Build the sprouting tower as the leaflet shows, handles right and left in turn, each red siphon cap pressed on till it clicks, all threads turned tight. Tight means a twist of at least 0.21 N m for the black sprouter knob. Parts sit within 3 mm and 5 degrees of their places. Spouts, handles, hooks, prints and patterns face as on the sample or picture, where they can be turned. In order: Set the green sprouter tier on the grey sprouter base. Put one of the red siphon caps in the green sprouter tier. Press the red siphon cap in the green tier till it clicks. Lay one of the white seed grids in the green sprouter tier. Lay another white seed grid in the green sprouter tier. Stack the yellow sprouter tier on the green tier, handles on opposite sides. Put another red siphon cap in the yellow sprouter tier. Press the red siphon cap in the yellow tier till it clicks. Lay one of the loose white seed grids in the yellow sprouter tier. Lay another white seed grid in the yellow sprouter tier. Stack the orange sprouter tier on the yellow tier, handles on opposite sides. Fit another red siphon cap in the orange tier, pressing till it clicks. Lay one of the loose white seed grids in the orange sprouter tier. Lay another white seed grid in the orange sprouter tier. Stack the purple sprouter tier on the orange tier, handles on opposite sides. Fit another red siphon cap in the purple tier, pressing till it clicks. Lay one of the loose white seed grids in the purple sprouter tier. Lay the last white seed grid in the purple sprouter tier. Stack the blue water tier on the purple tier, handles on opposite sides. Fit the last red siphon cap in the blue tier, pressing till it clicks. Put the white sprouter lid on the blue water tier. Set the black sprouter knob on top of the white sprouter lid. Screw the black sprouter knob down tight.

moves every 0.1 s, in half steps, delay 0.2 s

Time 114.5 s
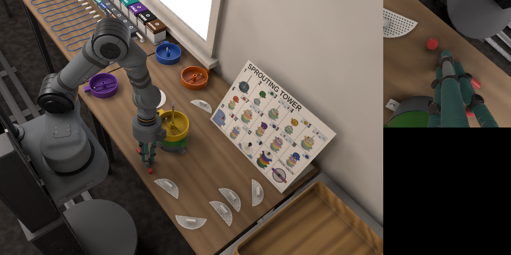C552 R479767411499598479412489454020e459639426

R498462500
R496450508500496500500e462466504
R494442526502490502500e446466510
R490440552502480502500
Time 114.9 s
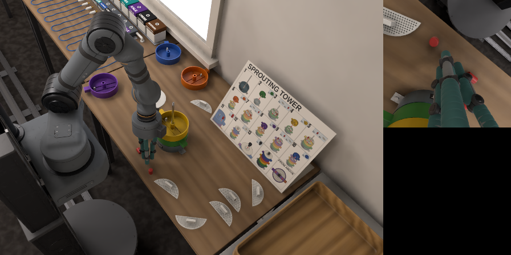C552 R479760411500598479412490454020e456635426

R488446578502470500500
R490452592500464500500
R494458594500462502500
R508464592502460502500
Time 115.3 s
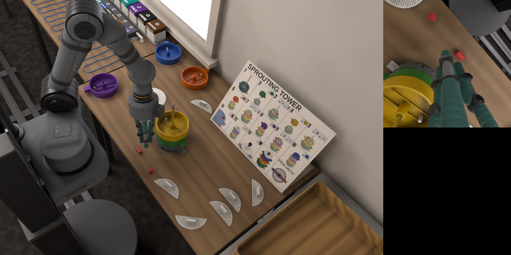C552 R477748423503598480421490440020e443628430

R522468592502460502500
R534474588502462500500
R546478586500462500500
R548490566500468500500
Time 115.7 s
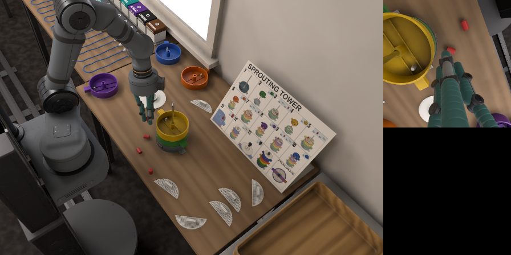C552 R480740443508598481442489419020e436626436

R540506536500478500500
R526514512502488498500
R512508502
hold
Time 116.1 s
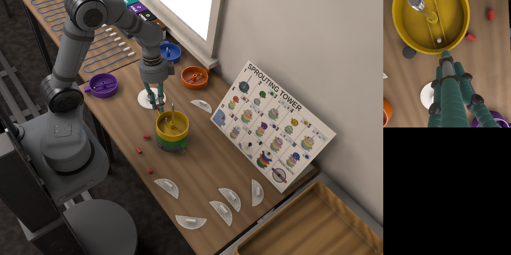C552 R489739454511598483459489409020e441628442

R500500500
hold
R502502496
R506506490
R510508488
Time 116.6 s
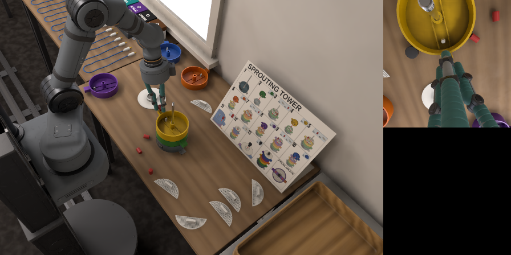C552 R489740455513598484460490409020e442629443

R508506490
R506500492
R504496492504498502500
R506494492506500504500
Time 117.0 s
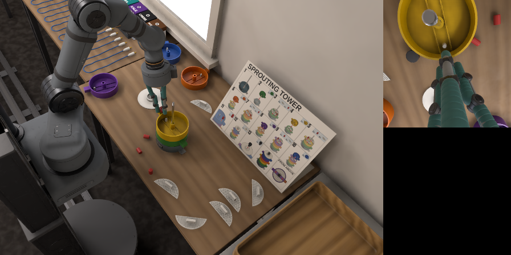C552 R491741453512598484460490409020e444629442

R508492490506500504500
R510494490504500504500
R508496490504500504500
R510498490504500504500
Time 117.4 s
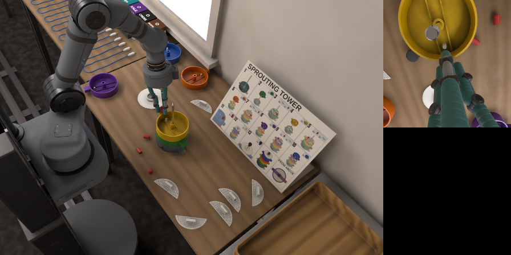C552 R491740452510599488461493408020e444628440

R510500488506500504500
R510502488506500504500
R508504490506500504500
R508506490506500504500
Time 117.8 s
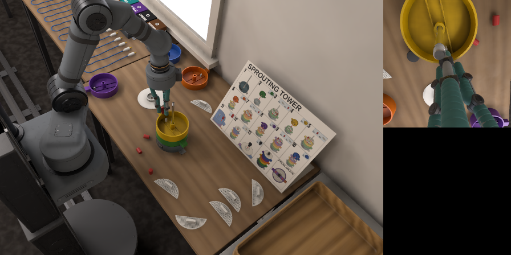C552 R493739450506599492461495408020e446627438

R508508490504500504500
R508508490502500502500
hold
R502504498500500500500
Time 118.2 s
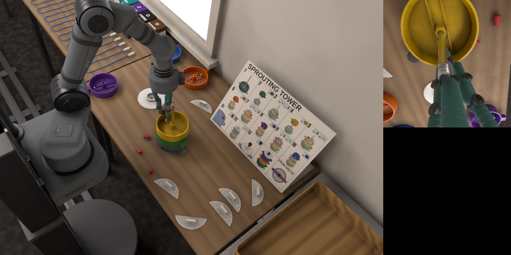C552 R494739449503600497461498408020e449627436

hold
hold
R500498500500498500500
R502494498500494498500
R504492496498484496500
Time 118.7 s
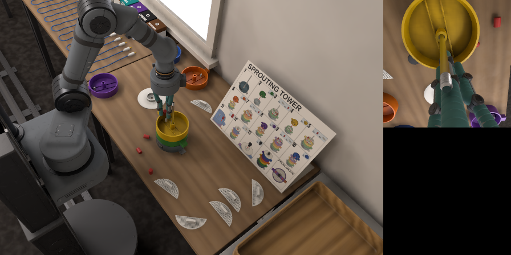C552 R495739448502600497461499408020e450627435

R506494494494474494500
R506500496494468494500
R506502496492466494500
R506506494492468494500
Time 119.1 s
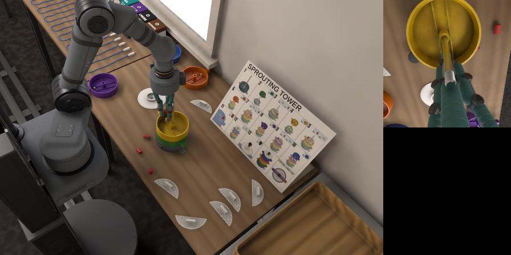C552 R495738447505600496471498404020e448627435

R506510494494472494500
R504514496498482496500
R502516498
R500514500
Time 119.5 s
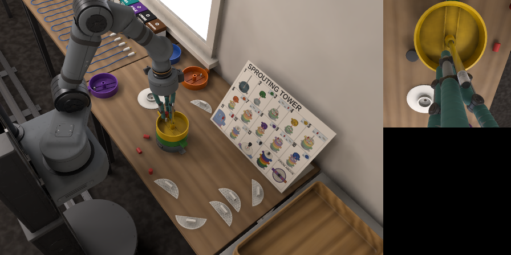C552 R497740446511599493494494400020e447627436

R500512500
R500512500
R500512500
R500508500
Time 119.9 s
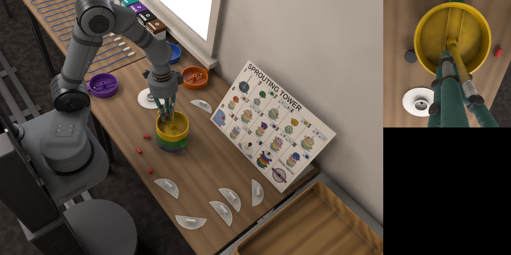C552 R497743446512599493497494400020e449627436

hold
hold
R500500500498500500510
R500502500498500500503
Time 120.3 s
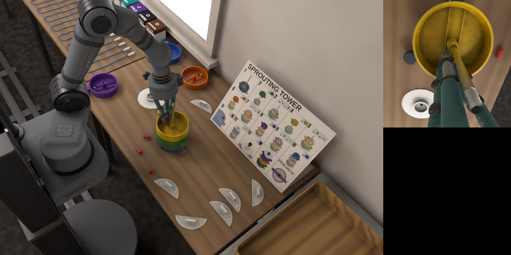C552 R497744446512599493497494400020e450628436

hold
hold
R500502500502500502500
R502506500506492512500
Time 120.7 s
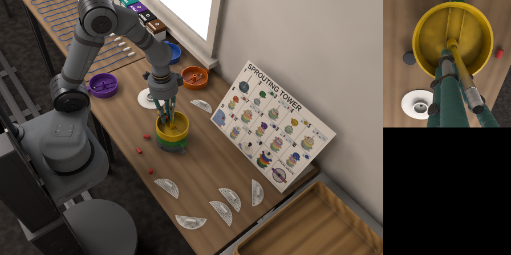C552 R497744446512599493497493400023e450628437

R504510498512486520500
R506506500510490516500
R502502500
hold
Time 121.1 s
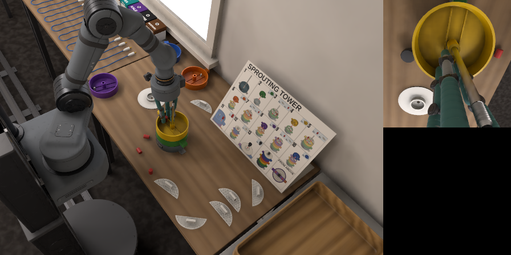C552 R497746445504600497503497400023e455629435

hold
R502500500500500500488
hold
hold
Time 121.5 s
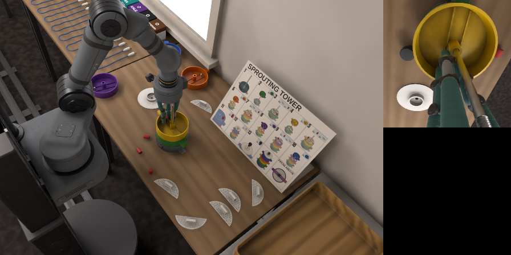C552 R497746446502600499504499400023e457629435

hold
hold
hold
hold
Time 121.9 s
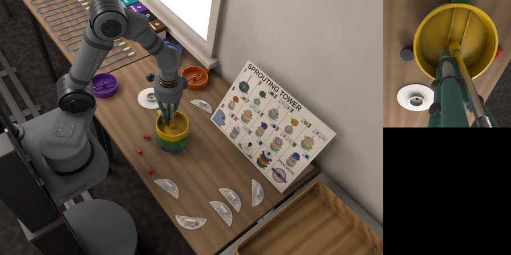C552 R497746446502600499504499400019e457629435

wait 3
R498502502
R498508502500502500500
R498514502
R500518500
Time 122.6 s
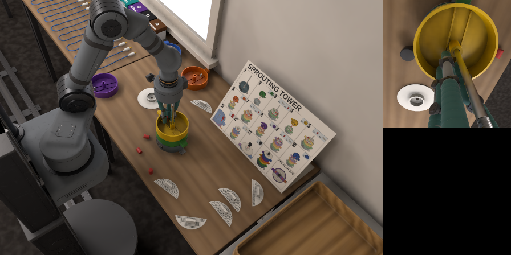C552 R497746446502600499504499400018e457629435

R500522500
R500524502
R498520502
R498510502
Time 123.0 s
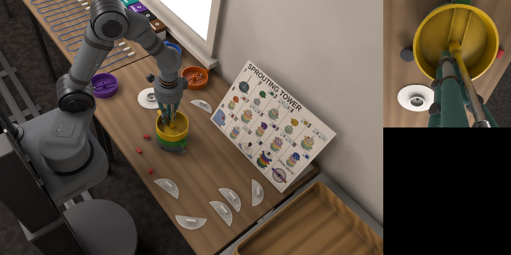C552 R497746446502600500504500400019e458629435

R498500502
R498494502500500500500
R498490500
hold
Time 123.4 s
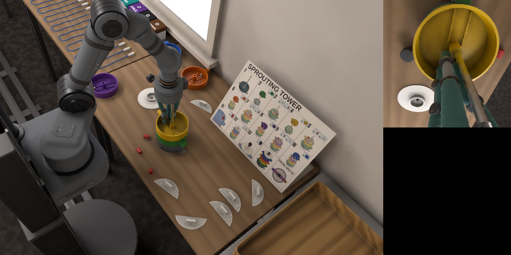C552 R497747446502600499503499400018e457629435

hold
hold
R500504502
R500510500
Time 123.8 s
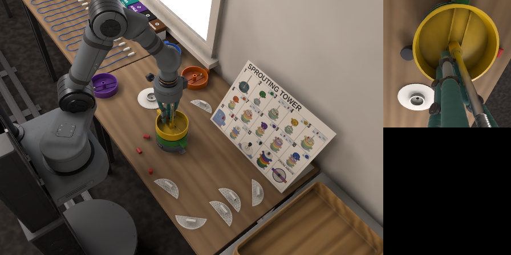C552 R497745446502600499504499400018e456629435

R500508500
hold
hold
R500502500500500500510
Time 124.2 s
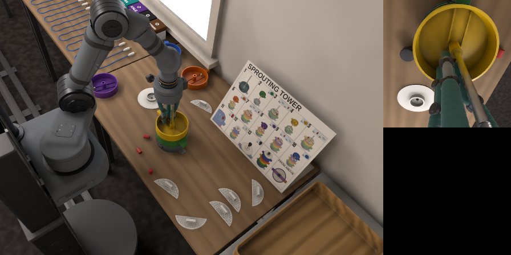C552 R497747446502600499504499400018e457629435

R500502500500500500504
hold
hold
R502498500500496500500
R506498500500488500500
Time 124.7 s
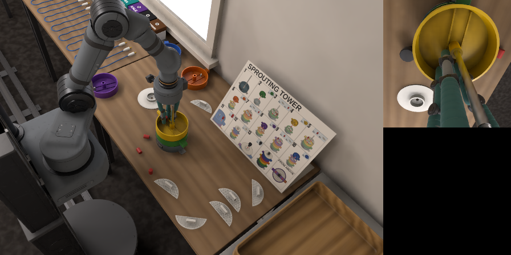C552 R497747446502600499504499400022e457629435

R508494498500488500500
R504490498500494500500
R500480500500498500500
R500470500
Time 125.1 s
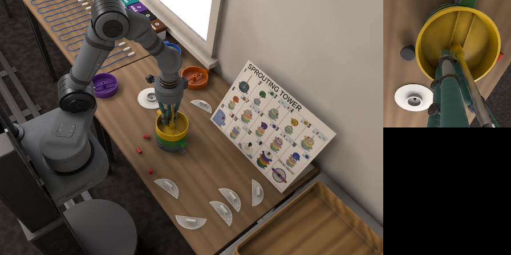C552 R498746446502600500510499400022e458629435

R500458500
R500450500
R488444500
R468440500
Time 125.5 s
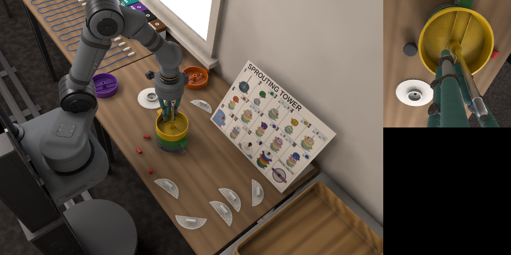C552 R498740446502600500511499401022e454627433

R450450488500504500500
R436474464500512502500
R450506440500522502500
R482532418500530502500
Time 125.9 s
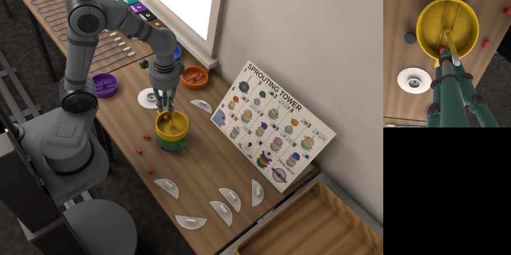C552 R492728445502600500509500400022e442623430

R508548406500534502500
R520552402500534502500
R524552404498534502500
R526554406498534502500e574518468
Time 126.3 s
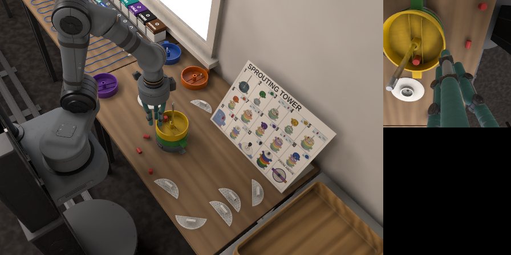C552 R487733429502600501489501401022e439622426

R528554406498534500500
R528552406498534500500
R530552408498534500500
R530552410498532500500
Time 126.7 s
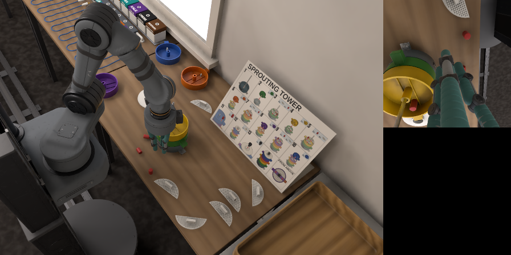C552 R492744409500600501465501406022e455625418

R524544422498528500500
R518532442498522498500
R512518466498512498500
R506506486
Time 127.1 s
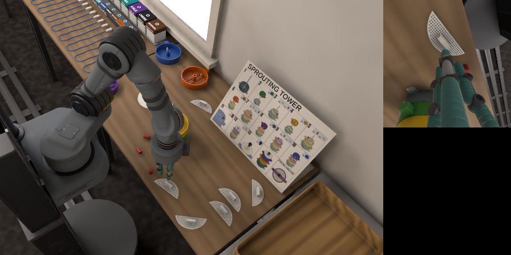C552 R498755390499600501444500417022e471631405

hold
R500500500500500500500
hold
hold
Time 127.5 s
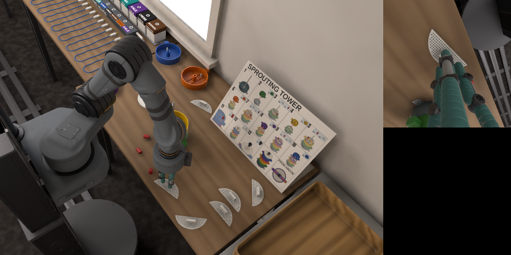C552 R499757385500600500439500420022e473633401

R500518502
R500534502
R500538500
R500532500
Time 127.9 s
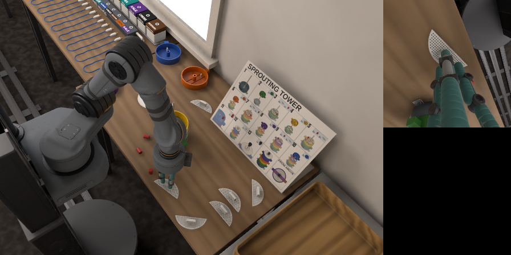C552 R499759385500600500439500421022e474633401

R498518500
hold
hold
hold
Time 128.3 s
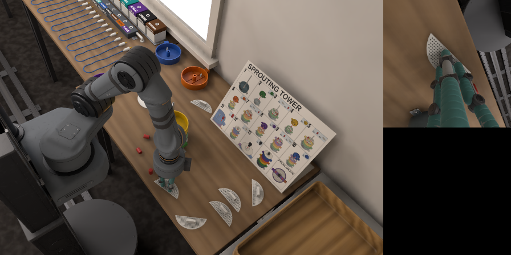C552 R499766385500600500439500421022e478638398

R500500500500500500488
hold
hold
hold
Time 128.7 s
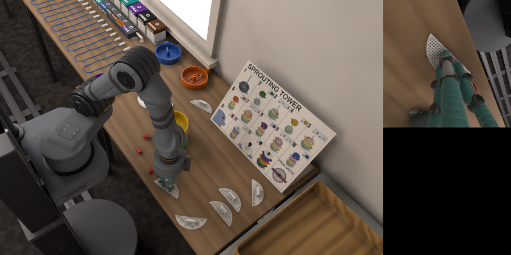C552 R499765385500600500439500421018e478637398

R500500500500500500493
hold
hold
R500492500500500500504
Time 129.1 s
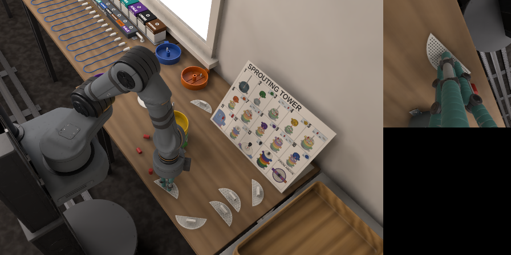C552 R499765385500600500439500421014e478637398

R500480500
R500466500
R502456500
R514444504500502500500
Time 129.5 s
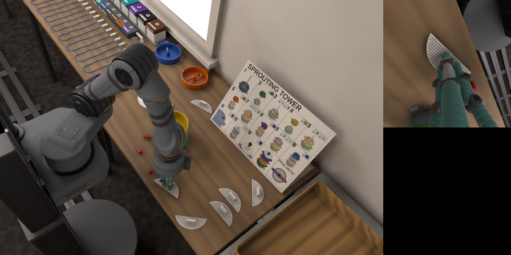C552 R499763385500600500439500421014e477636399

R528434510
R548428518500504502500
R564428526500504500500
R568438546500506500500
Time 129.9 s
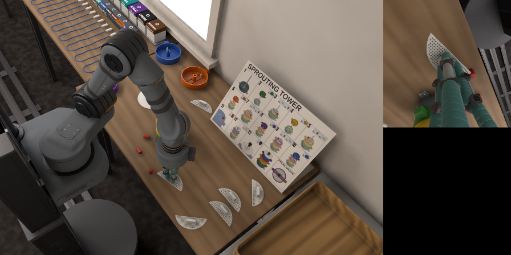C552 R503750387500600500438500421014e471630404

R562450568502510500500
R548466590502512500500
R536480600500514498500
R522492608500514498500
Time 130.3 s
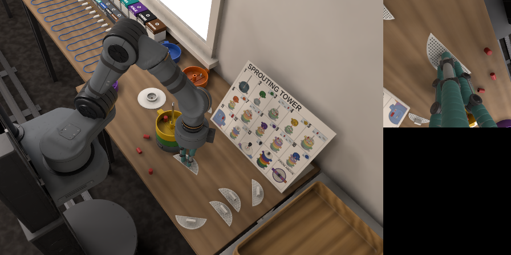C552 R517737398500600500434499425014e471628411

R508498608502514498500
R494500608502514498500
R478500604502512500500
R458500594502510500500
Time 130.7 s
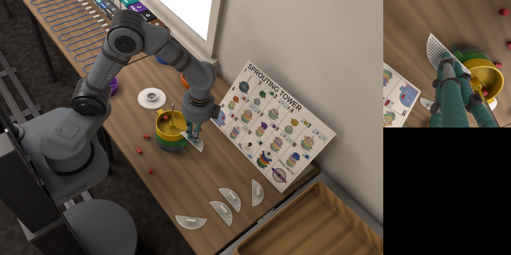C552 R520735421500600499426500433014e471629421

R444500582502510500500
R448500558
R460500536500504500500
R480500516
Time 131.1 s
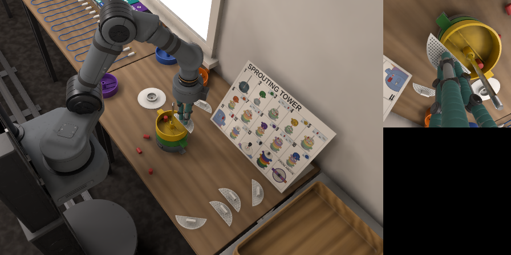C552 R511735440500600500421500439014e464629430

hold
hold
hold
R498510500500498500500
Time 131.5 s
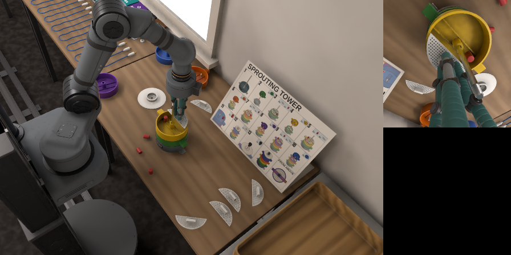C552 R507735443500600500420500440014e459628432

R496520502500496502500
R498530502
R502532502
R500534500
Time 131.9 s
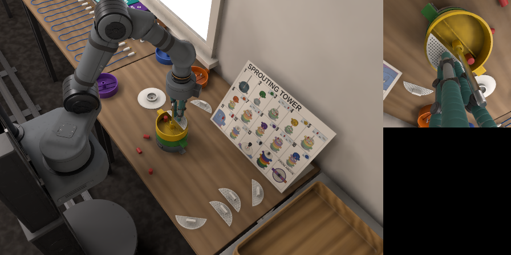C552 R507738443499600500421499438014e460629433

R500530500500500498500
R500522500e504514506
R500512500
hold
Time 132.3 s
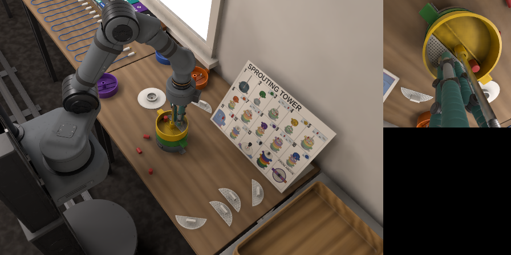C552 R507745443500600500421499438014e464631434

R500502500
hold
hold
R502502500498500500510
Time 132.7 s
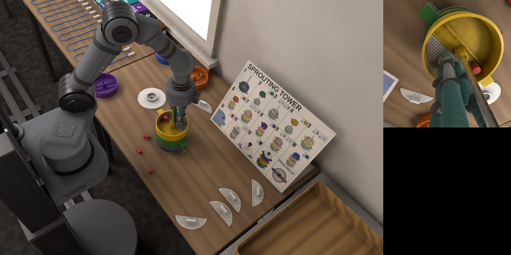C552 R507746443500600500421500438014e464632434

R502502500498500500507
hold
hold
R500494500
R500488500
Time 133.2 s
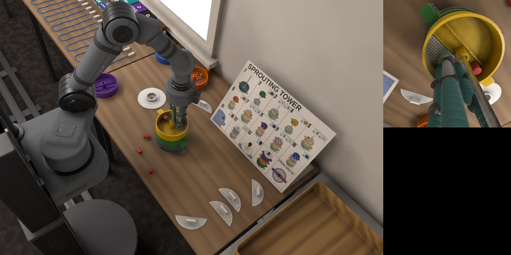C552 R507746444500600499421499438021e464632434

R500478500
R500466500
R500456500
R498450500
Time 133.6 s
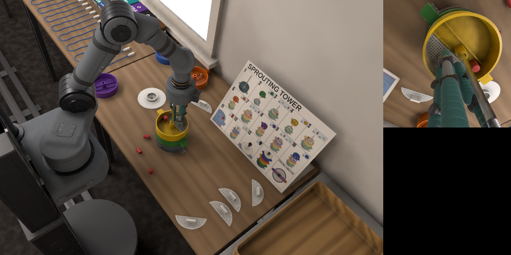C552 R507744444500600499421499438021e463631434

R508458512500498502500
R524476534500492502500
R538504556500488500500
R546530570500486500500
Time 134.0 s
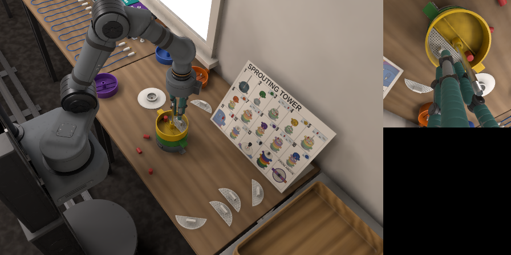C552 R507734444500600499422500438021e459628433

R548548576502484500500
R550554576502482500500
R550554574502482498500
R548554576502484498500
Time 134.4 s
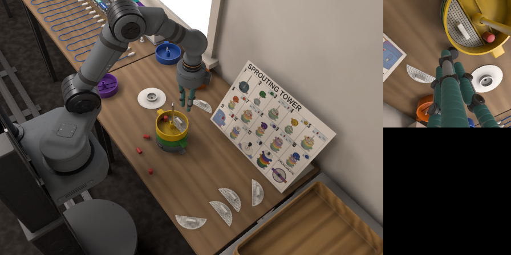C552 R516739458499600499429499430021e469635441

R548554574502484498500
R548552574504484498500
R542546562504486498500
R532534546502490498500
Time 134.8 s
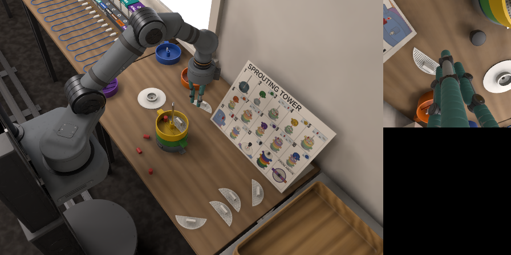C552 R527750474499600498438498422021e482647451

R518520528502494498500
R508508512
hold
hold
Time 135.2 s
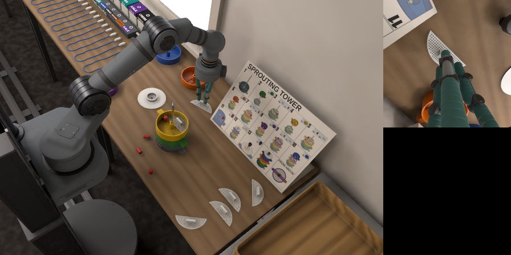C552 R533758484499600499444498417021e489657457

hold
R500518500500500500503
R500534500
R500540500
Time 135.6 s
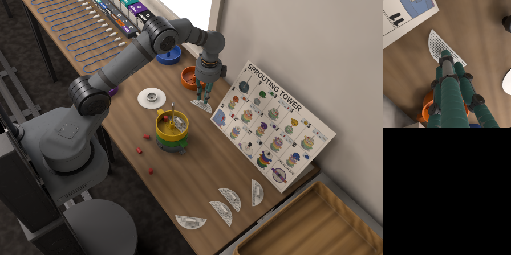C552 R534758484500600500444500417021e489657457

R500532500
R500518500
hold
hold
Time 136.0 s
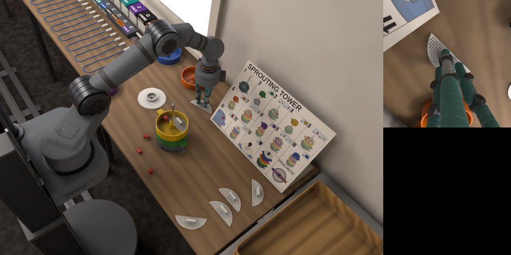C552 R534765484500600499444499417024e490661458

hold
R500500500502500500486
hold
hold
hold
